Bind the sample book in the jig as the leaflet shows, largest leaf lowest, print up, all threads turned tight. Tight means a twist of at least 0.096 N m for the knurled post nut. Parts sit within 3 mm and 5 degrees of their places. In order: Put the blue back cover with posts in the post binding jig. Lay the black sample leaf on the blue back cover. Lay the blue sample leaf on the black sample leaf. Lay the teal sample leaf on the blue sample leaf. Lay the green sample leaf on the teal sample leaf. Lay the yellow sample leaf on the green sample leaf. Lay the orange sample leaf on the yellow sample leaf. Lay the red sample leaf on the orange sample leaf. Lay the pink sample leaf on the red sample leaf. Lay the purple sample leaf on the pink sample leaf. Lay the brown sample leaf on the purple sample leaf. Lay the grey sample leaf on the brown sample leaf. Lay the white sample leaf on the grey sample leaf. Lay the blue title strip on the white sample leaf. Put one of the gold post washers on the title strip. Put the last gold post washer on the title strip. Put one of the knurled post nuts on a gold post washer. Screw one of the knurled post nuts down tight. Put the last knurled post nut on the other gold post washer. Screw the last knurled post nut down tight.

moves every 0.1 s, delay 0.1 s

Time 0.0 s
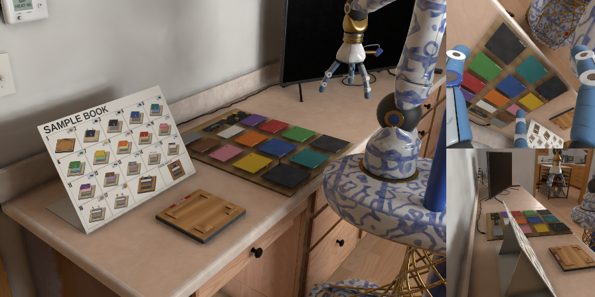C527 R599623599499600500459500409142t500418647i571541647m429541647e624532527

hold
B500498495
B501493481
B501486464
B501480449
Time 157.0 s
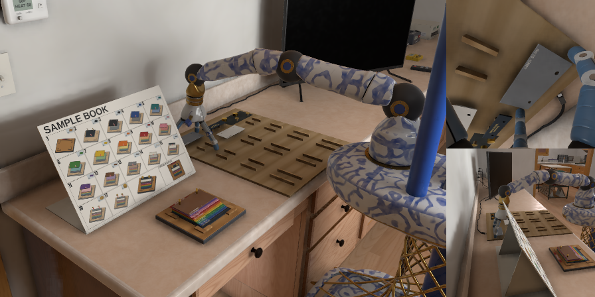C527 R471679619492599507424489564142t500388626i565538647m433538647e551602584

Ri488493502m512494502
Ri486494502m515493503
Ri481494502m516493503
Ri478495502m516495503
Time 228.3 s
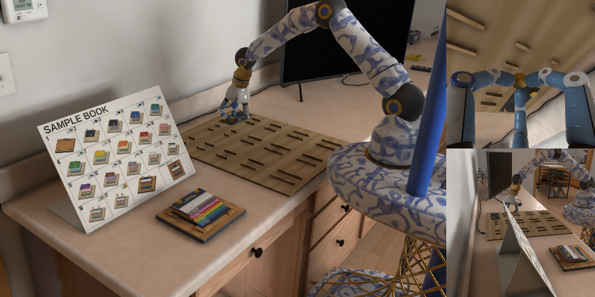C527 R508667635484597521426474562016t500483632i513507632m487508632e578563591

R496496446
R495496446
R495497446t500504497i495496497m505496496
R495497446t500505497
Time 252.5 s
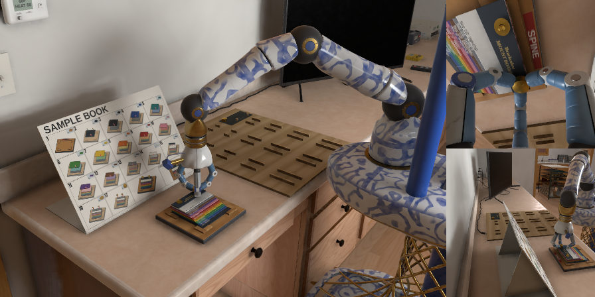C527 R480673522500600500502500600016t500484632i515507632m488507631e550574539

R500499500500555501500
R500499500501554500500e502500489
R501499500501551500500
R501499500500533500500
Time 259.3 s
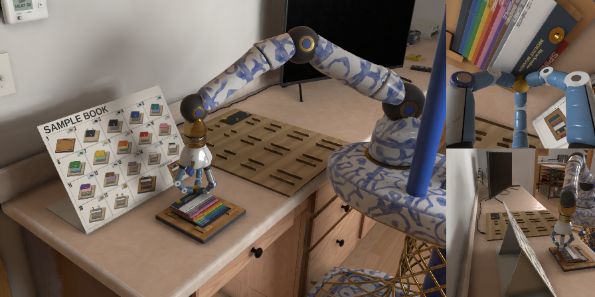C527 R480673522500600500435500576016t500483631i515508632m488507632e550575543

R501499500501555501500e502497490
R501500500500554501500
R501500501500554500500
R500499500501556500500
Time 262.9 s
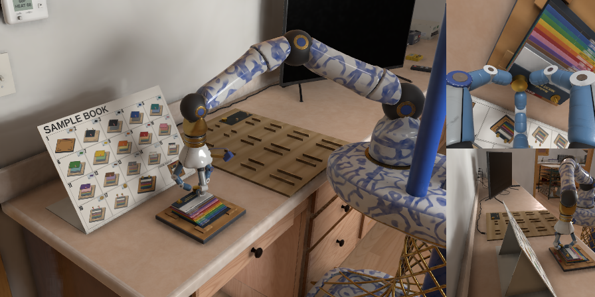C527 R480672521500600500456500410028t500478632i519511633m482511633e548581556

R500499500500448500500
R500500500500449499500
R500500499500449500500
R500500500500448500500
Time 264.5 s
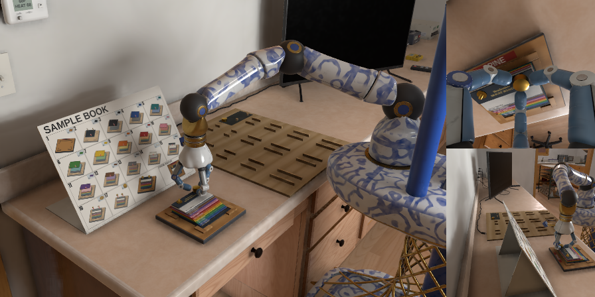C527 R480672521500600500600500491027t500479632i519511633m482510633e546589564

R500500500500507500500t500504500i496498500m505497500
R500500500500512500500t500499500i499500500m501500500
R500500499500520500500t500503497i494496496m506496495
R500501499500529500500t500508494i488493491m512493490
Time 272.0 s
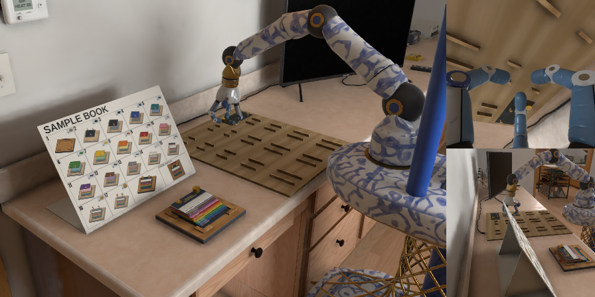C527 R502668635490599510424486564032t500476633i521512633m479512632e573571595

R499504552502500502500
R499504550503500502500
R499504544503500502500
R499503535
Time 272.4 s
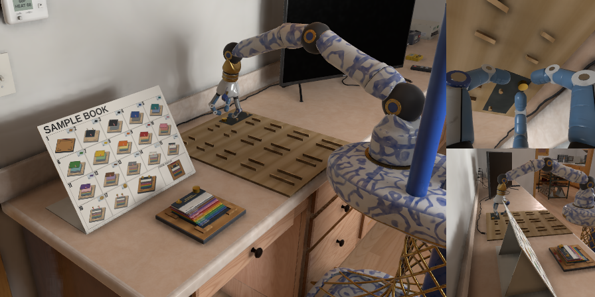C527 R501670660488599512425483564032t500476633i521512633m479512632e571590605

R499502526502500502500
R498501513
R499500504
hold
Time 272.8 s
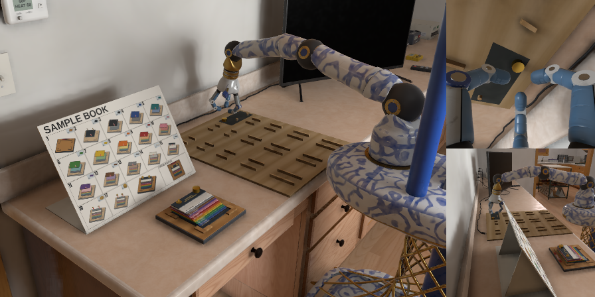C527 R501671669486598513425481563032t500476633i521512633m479512632e570599607

hold
hold
hold
R500500499
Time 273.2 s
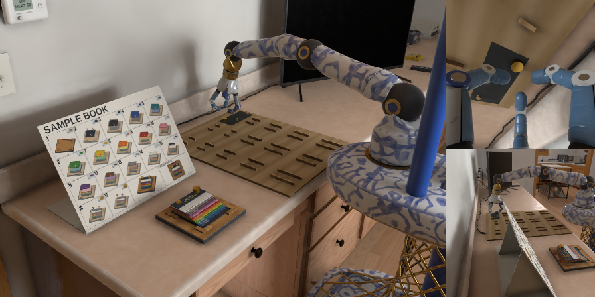C527 R501671669486598514425480563032t500476633i521512633m479512632e570599607

hold
hold
R500510500
R499519500
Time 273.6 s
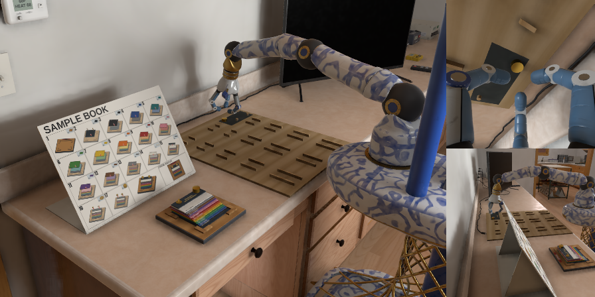C527 R501671669486598514425480563032t500476633i521512633m479512632e570598607

R499521500
R500517500
R501513500
R500508500
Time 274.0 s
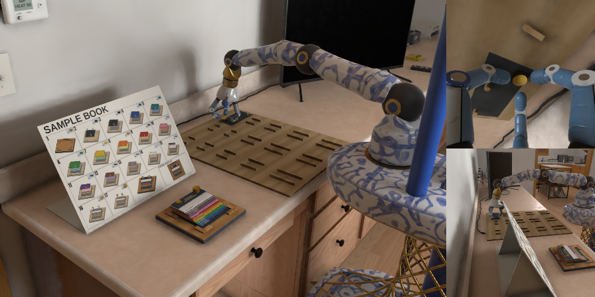C527 R501680669486598514425480563032t500476633i521512633m479512632e569603607

R500503500
R500501500
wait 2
Rt500505500i495498500m504498500
hold
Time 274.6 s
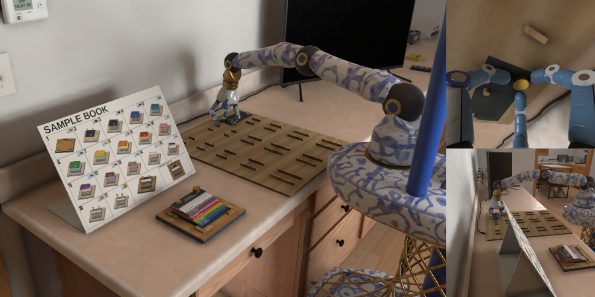C527 R501681669486598514425480563032t500476633i521512633m479512632e569604607

Rt500505500i495498500m504497500
Rt500504500i496497500m504497500
Rt500503500i496497500m504497500
Rt500504500i496497500m504498500
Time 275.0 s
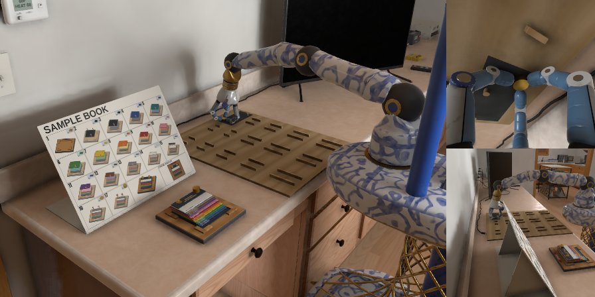C527 R501681669486598514425480563020t500482633i515509633m484509633e569604607

Rt500500499i498499499m501500499
Rt500501498i496498497m504498497
Rt500503496i493496494m507496495
Rt500504497i494497495
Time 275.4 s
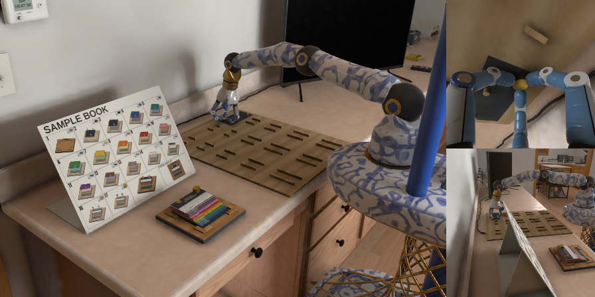C527 R501681669486598514425480563018t500483632i514508633m485508632e569604607

R500498500t500503498i496498497m504498497
R500494500i496498498m504498498
R500488500i497499499m503498498
R500483500
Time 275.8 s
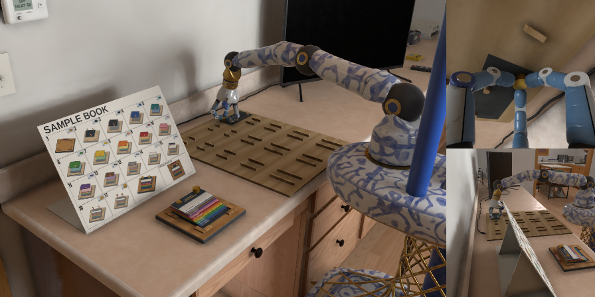C527 R501679669486598514425480563017t500483632i513508632m486508632e569602607

R500479500i497498499
R500478500
R500483500
R500492500i496497498m504497498
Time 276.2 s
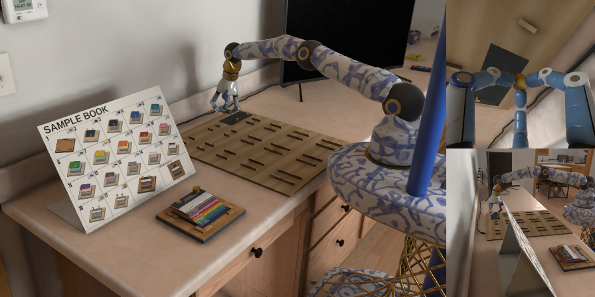C527 R501671669486598514425480563017t500483632i513508632m486508632e569598606

hold
hold
R500499487
R500497472e510461494
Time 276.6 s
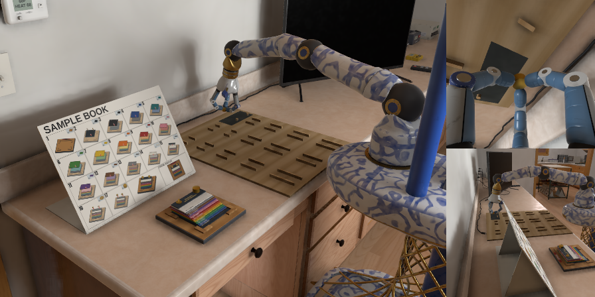C527 R501670667486598514425480563017t500482632i513507632m486508632e570595606

R502495458e512452489
R503495450500500500500t500504497i496497497m504497497e510453483
R502495445500500500500t500505497m505496496
R502495444i495496496
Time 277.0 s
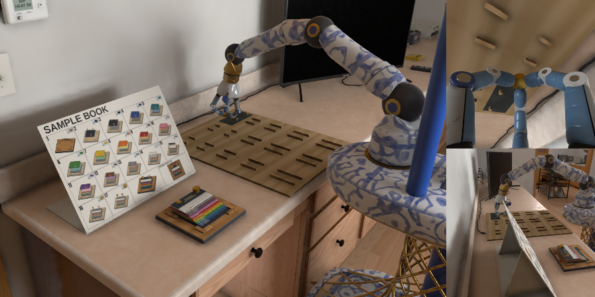C527 R501668647485598515425479563016t500482632i513507632m486508632e574575599

R502496445
R502496446
R501496445
R501496445
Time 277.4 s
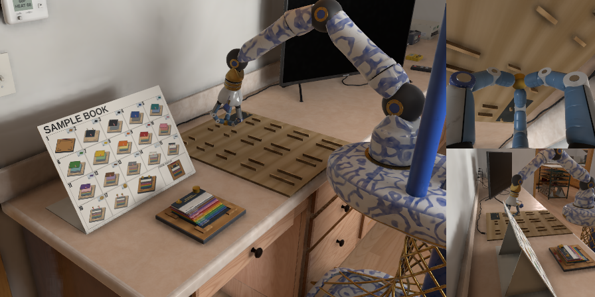C527 R502667626485598515425479563016t500482632i513507632m486507632e575565590

R501496446500500500500
R502495446
R502495445
R501496445
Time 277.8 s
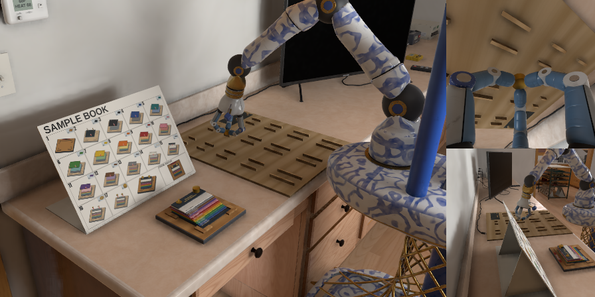C527 R502665602485598516426478563016t500482632i513507632m486507632e574556577

R500496446
R498496446499499500500
R495496446e497495478
R492497446500500500500e494499478
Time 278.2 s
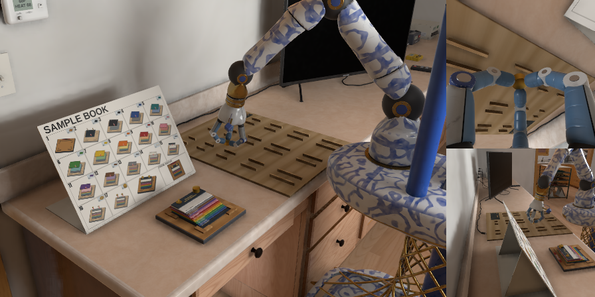C527 R502664578485598515425478563016t500482632i513507632m486507632e574551565

R488498448
R483499448i496496497m504495497
R479499450
R476499452
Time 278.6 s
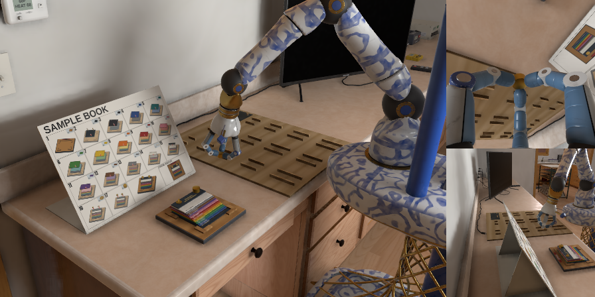C527 R495663555485598516425478563016t500482632i513507632m486507632e570552554

R473500451
R472500452500499501500
R473500454
R473500454
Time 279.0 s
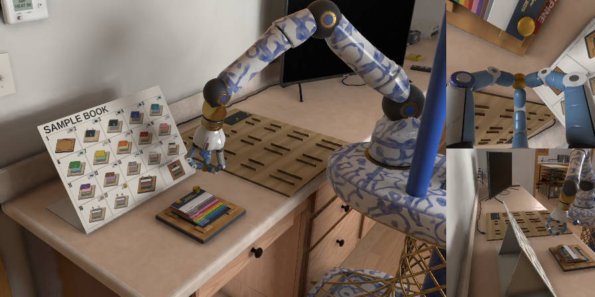C527 R482663532485598516425478562016t500482633i513507632m486507632e559561542

R472502453500500501500
R473504455t500506496i497496497
R478507462
R484509472
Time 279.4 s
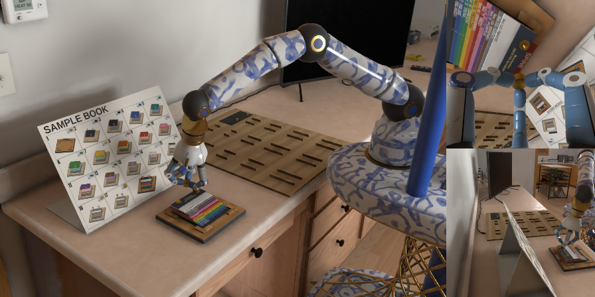C527 R472664514485598516425478562016t500482632i513507632m486507632e553571533

R490509483
R495508493
R498504498
R500501500
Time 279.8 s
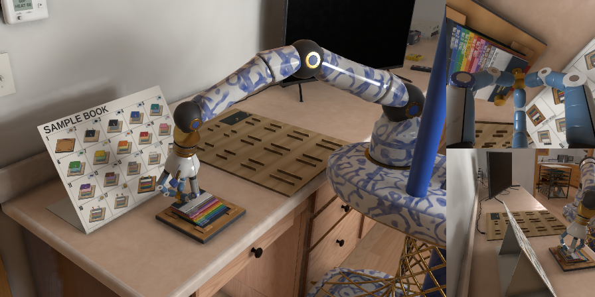C527 R468668508485598516425478562016t500482632i513507632m486507632e549580528

R500500500500500501500
hold
hold
R501501501
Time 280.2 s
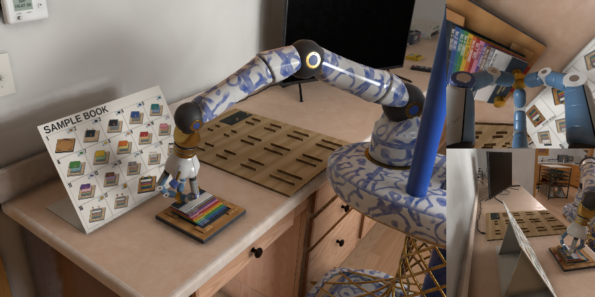C527 R468668508484597516425477562016t500482632i513507632m486507632e549580527

R501503501
R500503500
R500503500i498496498
R500503500
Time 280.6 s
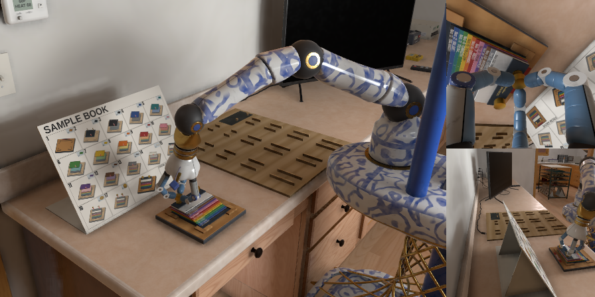C527 R468669508484597516425477562016t500482632i513507632m486507632e549580527

R500503500
hold
hold
hold
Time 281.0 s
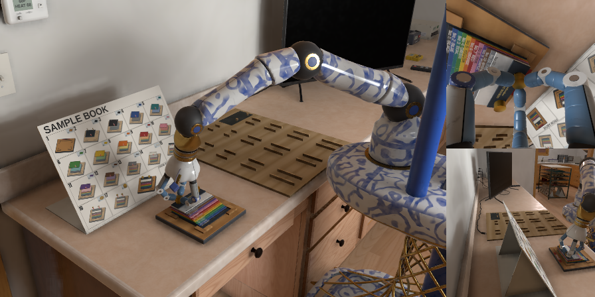C527 R468671508484597516425477562016t500482632i513507632m486507632e548581527

R500500500t500503498i499498499m502497498
R501501500t500501500i499500500m501500500
R501501500499500499500t500499500i501501500m499501500
R500502500498500497500t500498500i502501500m498501500
R500503501495500494500t500497500i503501500m497501500
R500504501492500492500t500496500i503501500m497501500
R499504501491500490500i504502500m496502500
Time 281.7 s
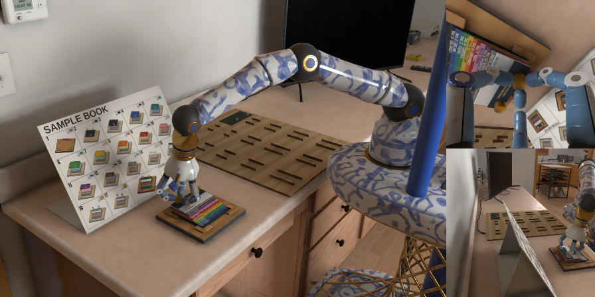C527 R468671508488599512424483563020t500480632i515508632m484508632e547583529

R499504501491497490500m496502500
R500502501495477493500i503502500m498502500
R500500500498456498500
R500500500500447500500
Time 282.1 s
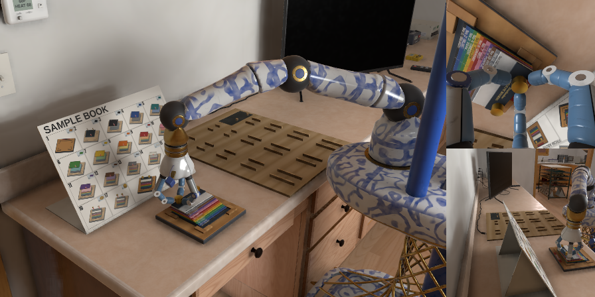C527 R468672508500600500415500552028t500477632i518510632m480510632e543592533

R500500500500445500500
R500500500500445499500
R500499500500445499500e499506508
R500500500500446500500
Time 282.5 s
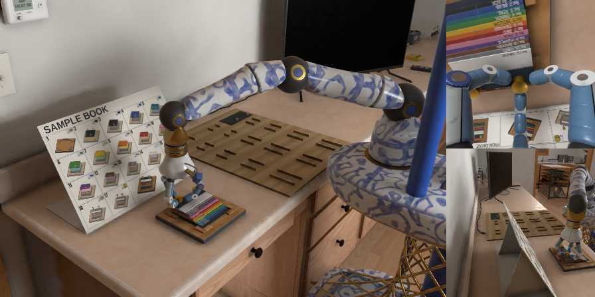C527 R468672508500600500404500473029t500477632i520511632m481511632e543593535

R500500500500444500500
R501500500500445500500
R501500500500445499500
R500499500500446499500
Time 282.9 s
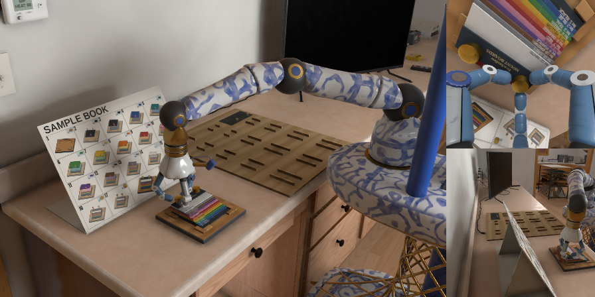C527 R468673508500600500455500411029t500477632i520511632m481511632e542594538

R500499500500445500500
R500500500500446500500
R500500500500444500500
R500500500500444500500
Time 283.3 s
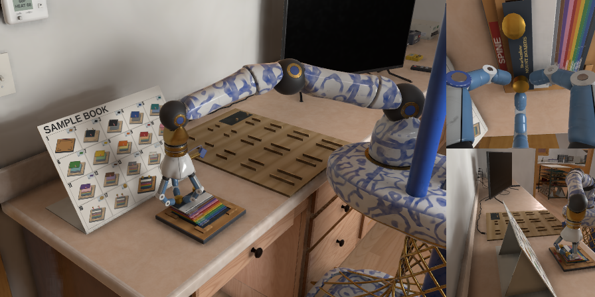C527 R468672508500600500545500411029t500477632i520511632m481511632e542596540

R500499500500446500500
R500500500500445500500
R500500500500449500500e498506506
R500500500500468500500
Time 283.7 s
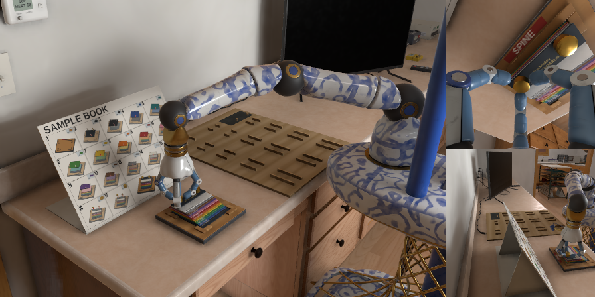C527 R468672508500600500596500473029t500477632i520511632m481511632e541598542

R500500500500489500500
hold
hold
R500499500500503500500t500504500i498499500m502499500
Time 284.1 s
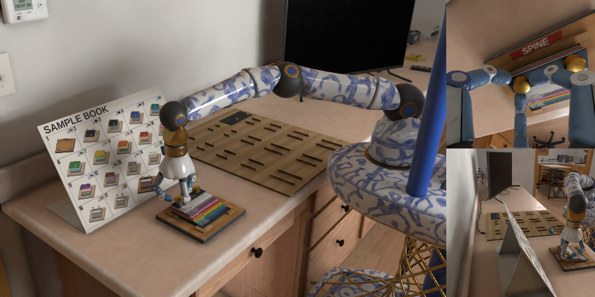C527 R468673508500600500600500492029t500477632i520511632m481511632e541598542

R500499500500505500500t500506500i496498500m504498500
R501500500500508500500i496498501m504498501
R501501500500512500500t500504500i496498500m504498500
R500500500500520500500t500503500i498500500m504498500
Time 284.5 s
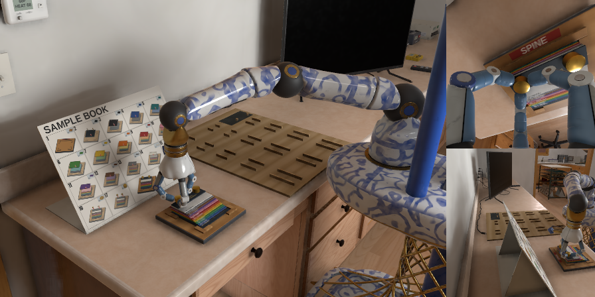C527 R468673508500600500598500482021t500483632i517509633m484509633e541598542

R500500499500529500500t500498500i500501500m504498500
R500501499500541500500t500500499i496498498m503498498
R500501500500550500500t500505497i491495495m506495495
R499500500500554501500t500509494i487493491m509493492
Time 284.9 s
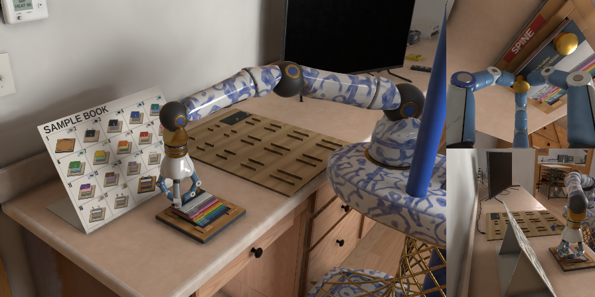C527 R468673507500600500583500444019t500482633i516509633m487509633e541598541

R499500500500555501500t500509494i488493491m510494492
R500500500500554500500t500508495i488493492m509494493
R500499500500556500500m509495494
R500499500500555500500
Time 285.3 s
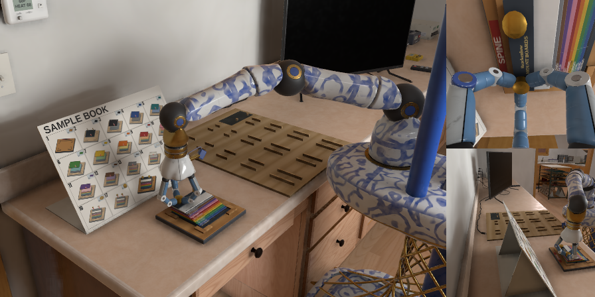C527 R468673508500600500505500400015t500484631i515508631m488507631e542596538

R499499500500555500500
R499499500500555500500e501500498
R500499500500555501500
R500500501500555501500
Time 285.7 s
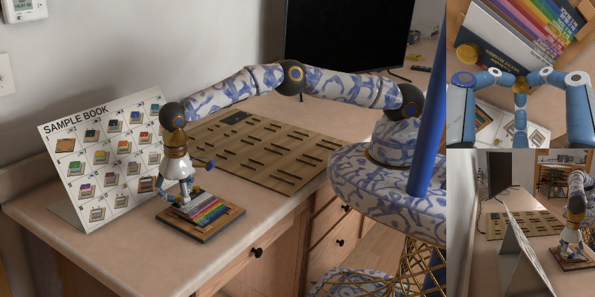C527 R468673508500600500438500422015t500484632i515508632m488507631e542595537

R500499500500555500500
R499499500500555500500
R499500500500555500500
R500499500500555501500
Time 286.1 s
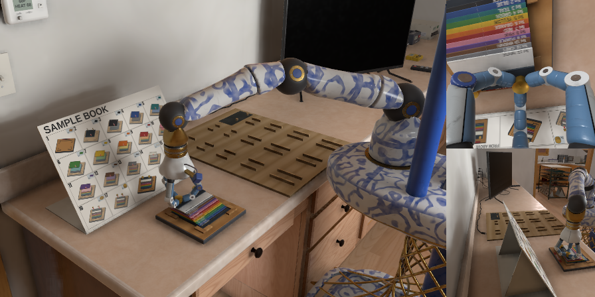C527 R468673508500600500400500493015t500484632i514507632m488506631e543594535

R500499501500555501500
R500499500500554500500i490493493
R500499500500554500500
R500500500501555500500
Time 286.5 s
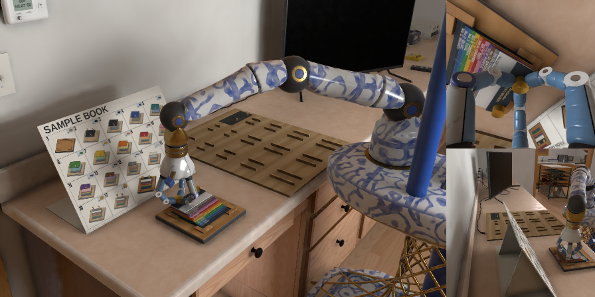C527 R468673508500600500427500569015t500483632i514507632m487506631e543592533

R500499500501555500500
R500499500500556501500e500497497
R500499500500555501500
R500499501500555500500
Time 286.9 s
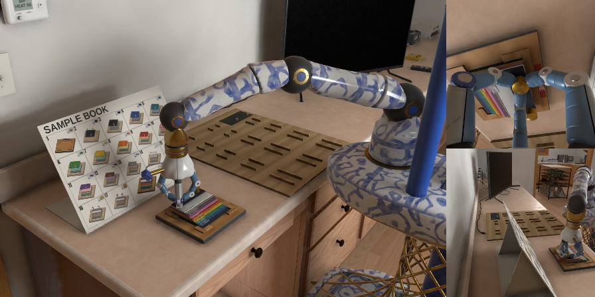C527 R469673508500600500512500599015t500484632i514507632m487506631e544590530

R499499500501555500500
R499499500501555500500
R500499500501552501500
R500499501500532501500
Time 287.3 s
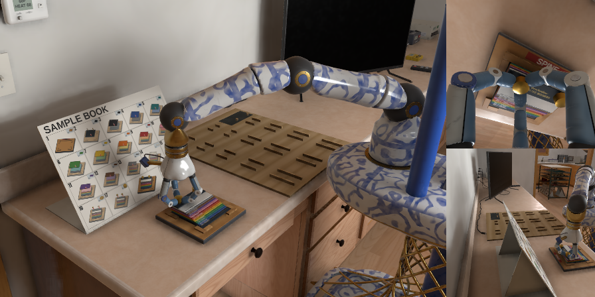C527 R469673508500600500581500559015t500484632i515507632m488507631e545590527

hold
R500499501500501500500i490492492m508495494
hold
Rt500506496i492494494m506496496
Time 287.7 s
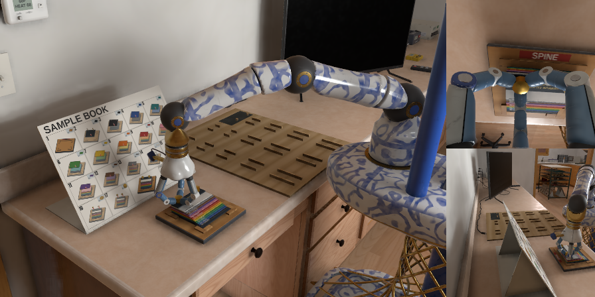C527 R469673508500600500591500542015t500484632i515507632m488507631e545590527

R500499501500497500500t500502499i497498498m502499499
R500499501500493499500t500499500i500501500m500501500
R499499501500485499500t500499500i501501500m499501500
R499499501500475500500t500498500i502500500
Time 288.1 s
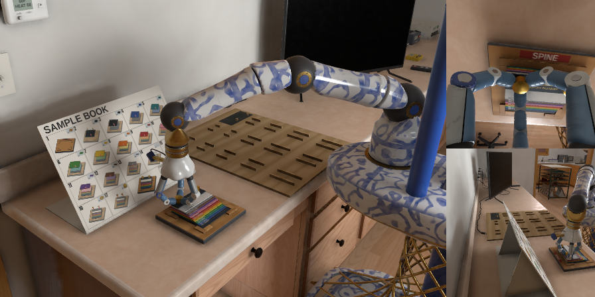C527 R469673508500600500588500547017t500483632i515508632m486507632e545590527

R500499501500462500500t500498500i502500500m499501499
R500499500500452500500t500497500i503501500m499502499
R499499500500449500500
R499499500500448499500m499501499
